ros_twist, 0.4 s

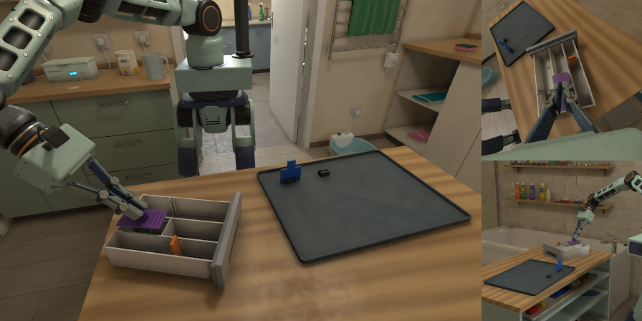R 635 -81 903, 2 64 -77, 98 -16 -11, 5. Base. Camera 984 144 1232, -83 -3 -55, -1 100 -5

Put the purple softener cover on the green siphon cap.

twist: {linear: {x: -0.001, y: 0.004, z: -0.005}, angular: {x: 0.01, y: 0.00, z: 0.00}}
gripper: {position: 0.000}
cmd_vel: {linear: {x: 0.000, y: 0.000}, angular: {z: 0.000}}
